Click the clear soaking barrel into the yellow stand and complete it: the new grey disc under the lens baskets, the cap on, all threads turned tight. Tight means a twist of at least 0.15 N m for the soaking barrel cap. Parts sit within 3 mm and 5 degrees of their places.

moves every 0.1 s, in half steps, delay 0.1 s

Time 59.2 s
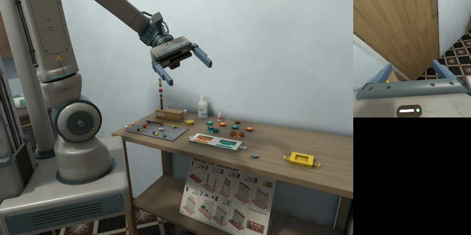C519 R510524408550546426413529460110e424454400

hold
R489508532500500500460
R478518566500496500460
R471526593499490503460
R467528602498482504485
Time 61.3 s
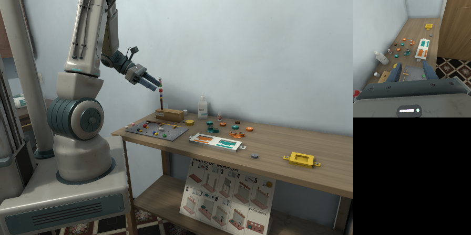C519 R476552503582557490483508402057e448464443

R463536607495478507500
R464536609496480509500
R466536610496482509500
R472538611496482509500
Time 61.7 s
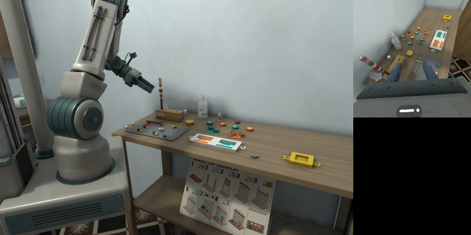C519 R467560526579562500498503400057e450475459

R476538611498482508500
R482538612498482508500
R488542611499484505500e499576565
R500546608499488503500
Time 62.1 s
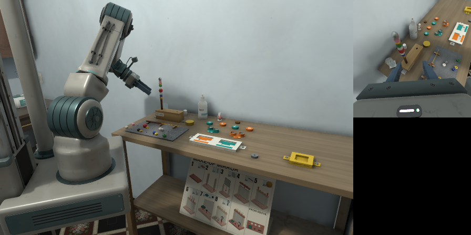C519 R461568549574567508511500401057e449488474

R520552602499494503500
R535552593
R551548568
R552540542502498499500
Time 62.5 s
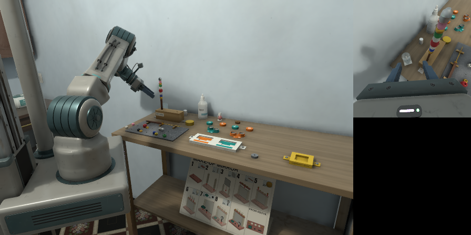C519 R464579571572569511515499401057e447507487

R538520517
hold
R503498501
hold
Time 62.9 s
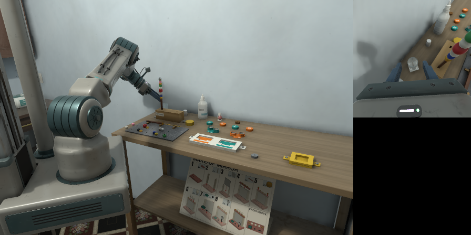C519 R471584577572568511516500401057e449514490

R503502501
R514518501
R526534501
R529544502
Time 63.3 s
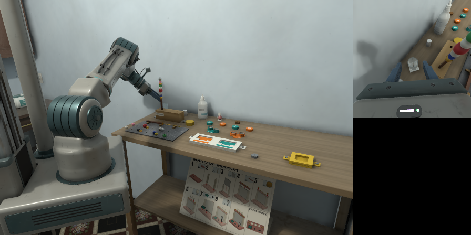C519 R472585577572568512516500401057e449515490

R524542502
R517536502
R513530502
R509526499
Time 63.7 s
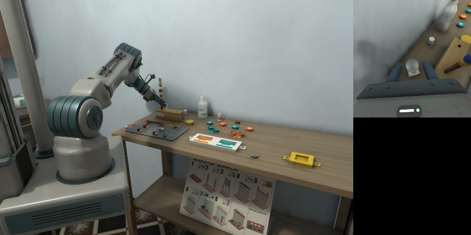C519 R477594577572568512516500401057e451520491

R506524499e508516502
R504514500e508514502
hold
hold
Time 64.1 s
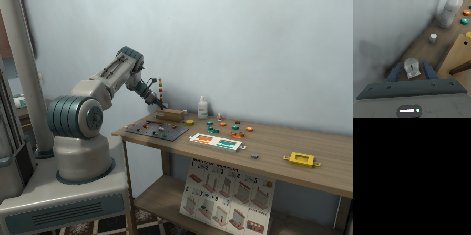C519 R479599577572568512516500401057e452523492

hold
hold
R500498500500500500460
R500498500500500500460
R500500500500500500460
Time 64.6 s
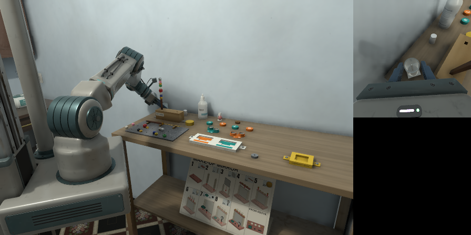C519 R479599578572568512516500401035e452523492

R500500500500500500490
R499496498500500500490
R496470498500500500490
R489442497
R470428496
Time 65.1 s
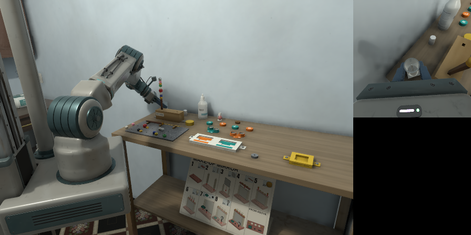C519 R478595577572568512516500401035e452522492

R451434496
R434446494
R424458488
R428470472
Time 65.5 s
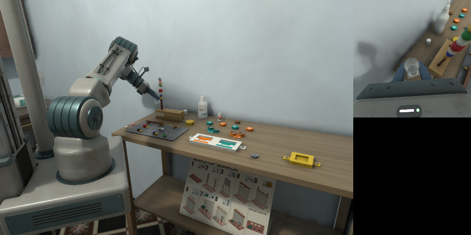C519 R467582576572568512516500401035e448514490

R440478452e493454481
R469486430
R494492418
R512496412
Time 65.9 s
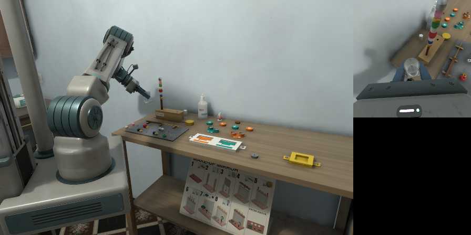C519 R457578565572568512517500401035e445504486

R522498411
R537500412
R550500411498504501500
R565500412499508503500e539456447
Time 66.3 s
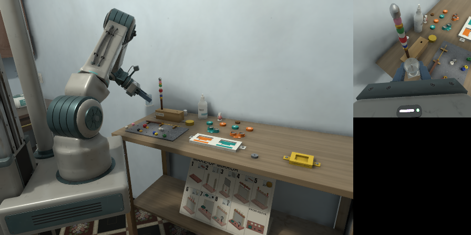C519 R463578547573568512516500401035e451491475

R575500415501512502500e540462449
R584500417500518500500e536468454
R585500419500522500500e531474457
R587500422498522501500
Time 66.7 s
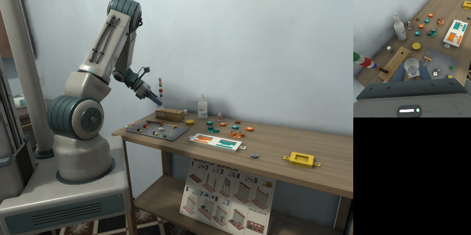C519 R479578529573568505506501400035e459482464

R590500425498522501500
R591500426500524500500
R591500426499524498500
R591500426499522498500
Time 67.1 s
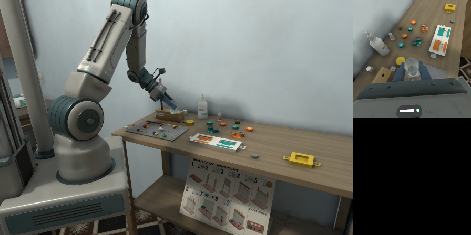C519 R498578513572568493489500401035e465478456

R591500426500522500500
R591500429500522500500
R591500429500522500500
R591500429500522500500
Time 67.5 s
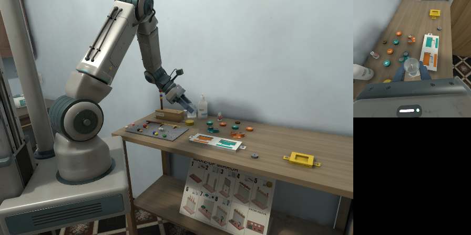C519 R517579498570568481474500404035e470476449

R590500427500522500500e538504469
R590502427500522500500
R590500427500522500500
R590500427499522498500
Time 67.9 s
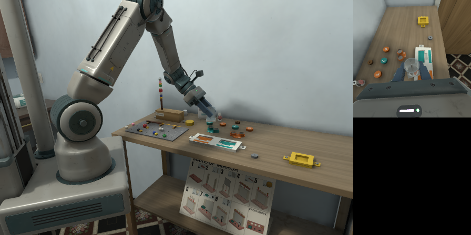C519 R536579482566569470458500409035e478476442

R590500427499522498500
R591502429500522500500
R589500430500522500500
R588502428500522500500
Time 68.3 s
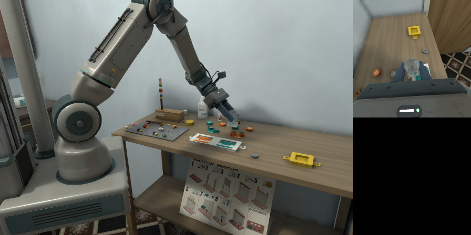C519 R556579467560568459444500417035e485479438

R588502428499522498500
R591504429499518498500
R592508431500512500500
R590514432502508499500
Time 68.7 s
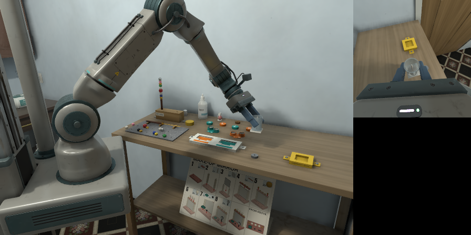C519 R575580452554568450432499426035e494484434

R584520433e545536470
R568528447
R550534462
R527524482
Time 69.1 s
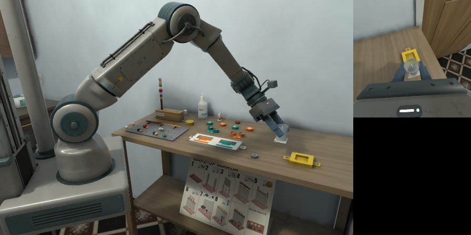C519 R591585440552568449430500428035e503492428

hold
hold
hold
R517500486
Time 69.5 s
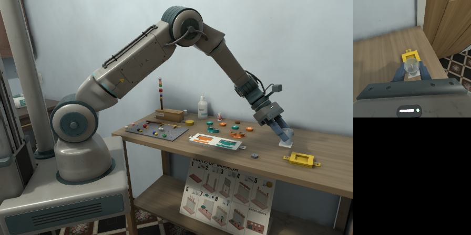C519 R593587438553568449431500428035e505494427

R534502471
R542508462500502500500
R542516464
R531530473
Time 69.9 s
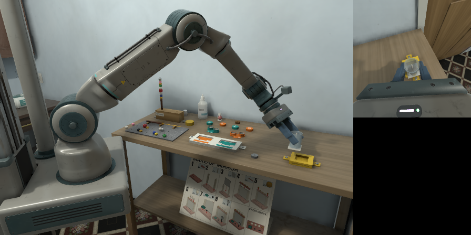C519 R600588433552568449430500429035e508497425

R520542482500500500500
R508536493
R502526499
R500518500
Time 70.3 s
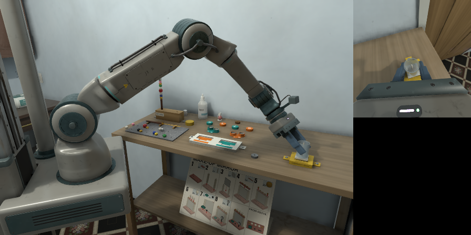C519 R604595429552568449430500429035e512503425

R501518497
R502522496
R503528494
R505530493
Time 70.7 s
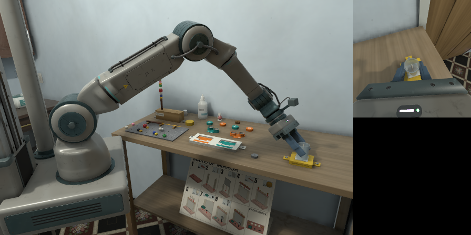C519 R604597430553568449430500429035e512505425

R507530492
hold
hold
R505522493
R502514496
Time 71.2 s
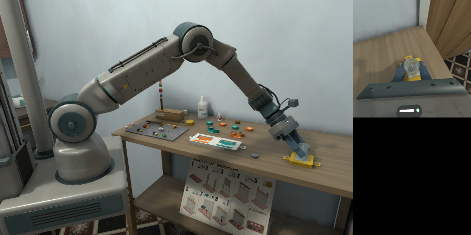C519 R604598429553568449430500429035e513505426

R499506498
R498498501
R497496502
hold
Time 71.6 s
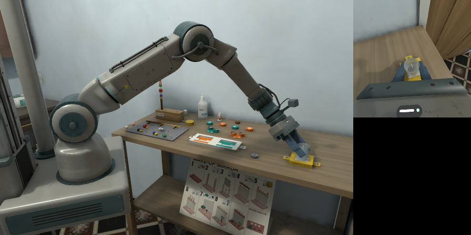C519 R604598429553568449430500429035e512505426

hold
R497496499501502502510
R498496501
R497496502500500500500
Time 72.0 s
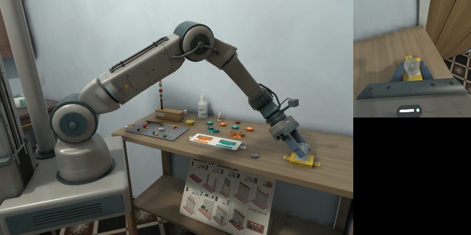C519 R604597429552568449430500429045e512504426

hold
R493488508500498500500
R480468521500494500500
R460460539500476500500e465440495
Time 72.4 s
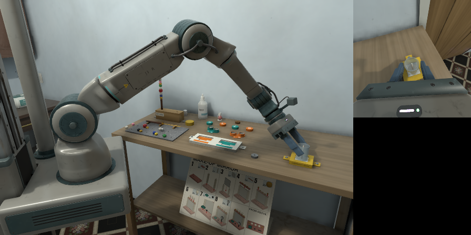C519 R603595431553568449431500428045e511503426

R439470558499450498500e448422491
R422486552499434498500
R406500533499432498500
R399508510499438498500
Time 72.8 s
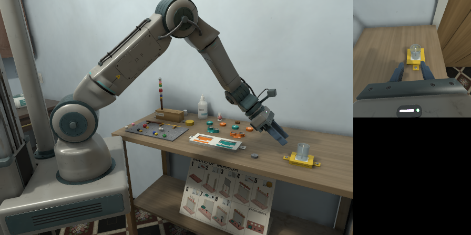C519 R589590441569567471461500408045e501489425

R395518498500446500500e466454453
R404522498500460500500
R421520499500478500500
R448514502500492500500
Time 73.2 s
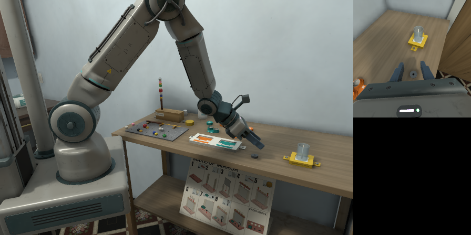C519 R568593441575566496495500400045e493478417

R478506501
hold
hold
hold
R511512498
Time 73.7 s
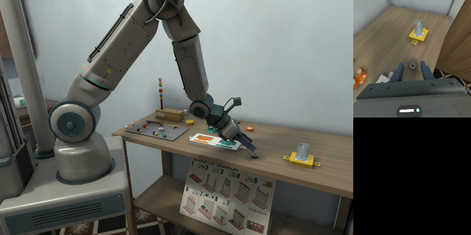C519 R564595442575566497496500400045e493477416

R520524498
R521530500
R513526499
R506526499
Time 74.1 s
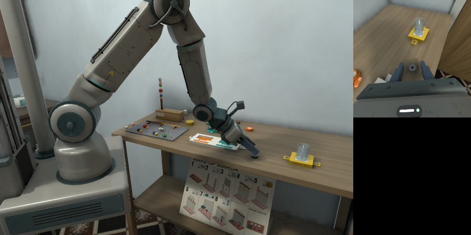C519 R567599442575566497496500400045e496481416

R504524500
R503514501
hold
hold
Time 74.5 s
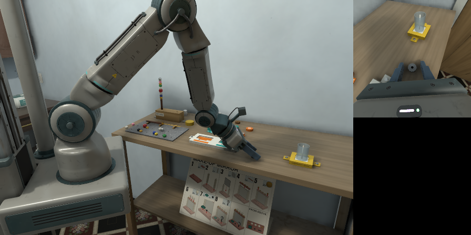C519 R568603441575566497496500400045e500485416

hold
R500502500500500500460
R500500500500500500460
R500500500500500500467
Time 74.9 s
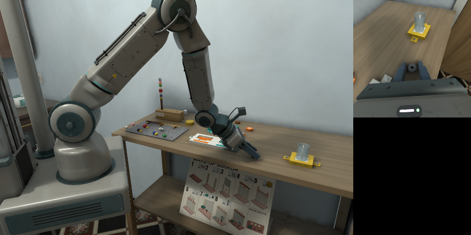C519 R568603441575566497496500400021e500485416

hold
R502496499
R511474496500498500500
R526450489500496500500
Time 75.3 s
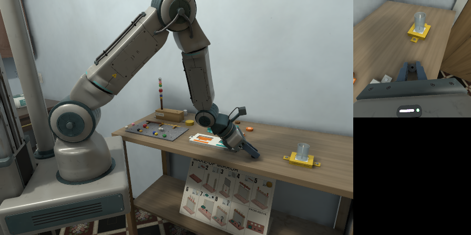C519 R568602441575566497497500400021e500484416

R551440480500494500500
R572444472500490500500
R584450465500490500500
R584454465500490500500
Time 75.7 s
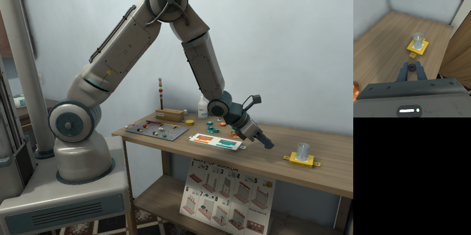C519 R580591437575566501502500400021e495479412

R573462470
R558472476500496500500
R531484486
hold
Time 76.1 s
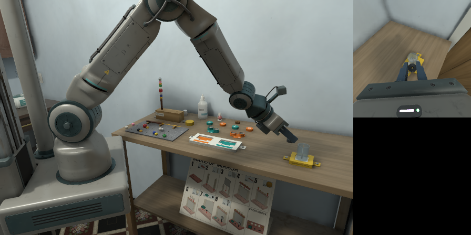C519 R594583431575566504506500400021e496479408

hold
R500500500
R504500500
R522500501
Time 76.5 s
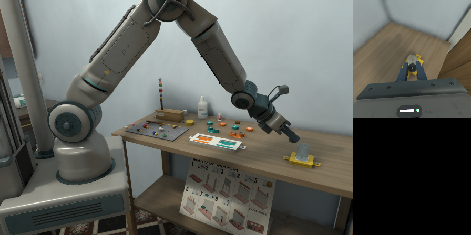C519 R594583431575566505506500400021e496479408

R540504505
R547514505
R541524504
R523524500
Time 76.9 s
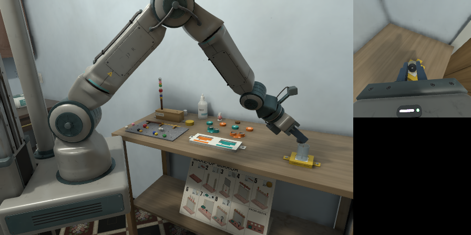C519 R602585432575566505506500400021e499483410

R507518500
R500508500
hold
R500500500
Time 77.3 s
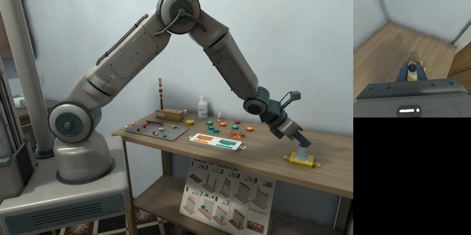C519 R604588432575566505506500400021e503487410

hold
R500500500500500500519
hold
hold
hold
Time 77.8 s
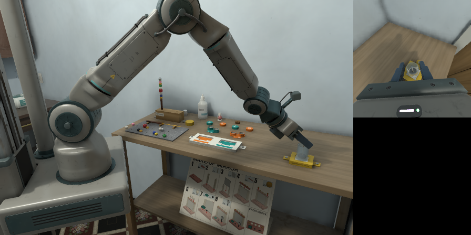C519 R604588432575566505506500400040e503487410

R497496502
R485482518
R471468542
R458468571500494500500
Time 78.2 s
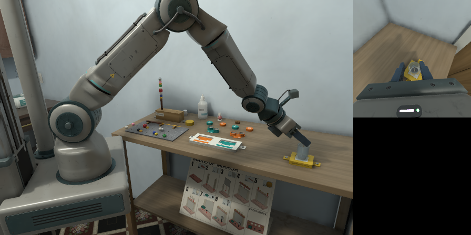C519 R602586434575566505506500400040e501485411

R452476588499486503500
R452486593500476507500
R453490594499470510500
R452496593497466511500
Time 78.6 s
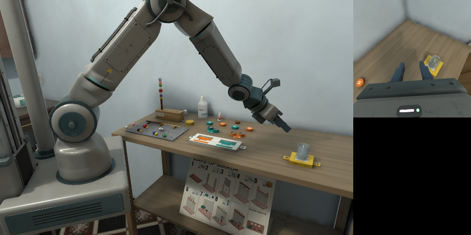C519 R592581452572568514519500402040e495480419

R452500593497466511500
R450502594497466511500
R447502596499464510500
R444504599499466505500
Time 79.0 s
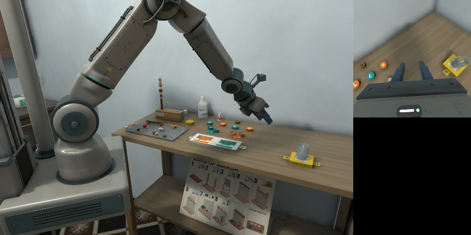C519 R582582472561574529542500409040e491478424

R445508597500468500500
R445510601504468495500
R446510598508470493500
R448508597510472490500
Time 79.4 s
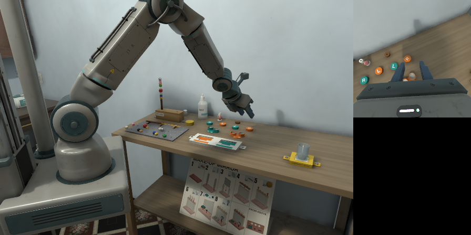C519 R570583493553573543563500422040e492479425

R447508600512472489500
R447508600513472490500e551548480
R447508600511474491500e550554490
R449508599506480494500e532544519
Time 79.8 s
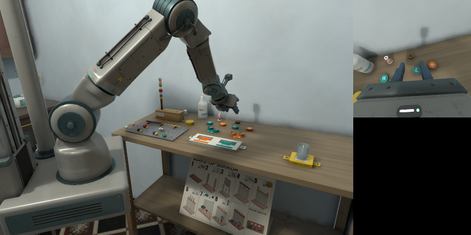C519 R559585514548565558577500436040e501487421

R451510595503488498500e510530550
R456508583502494499500
R466508561
R482502533
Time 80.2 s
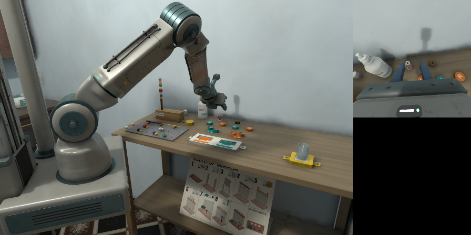C519 R549587533545563563582500442040e504494429

hold
hold
hold
R508514509
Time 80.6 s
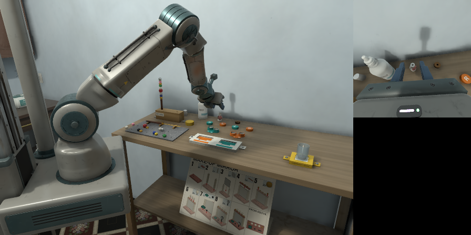C519 R548587535545563563582500442040e503494433

R515526519
R515530519
R508526514
R506526506
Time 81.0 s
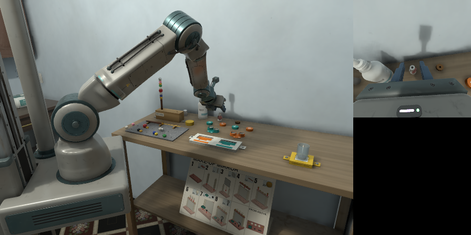C519 R550592539545563563582500442040e505498436

R505524504
R501516502
hold
hold
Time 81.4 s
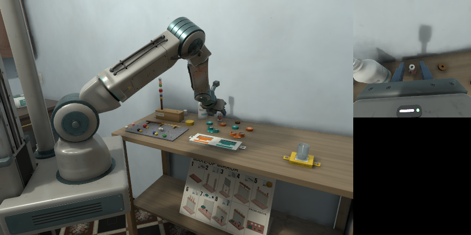C519 R551596540545563563582500442040e507503437

hold
R500500500500500500460
hold
hold
hold
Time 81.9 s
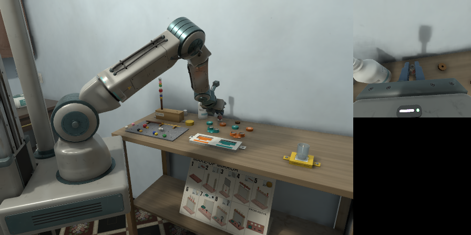C519 R551596540545563563582500442014e507503437

R503484489
R510458473
R519438450500504500500
R528436424500512500500
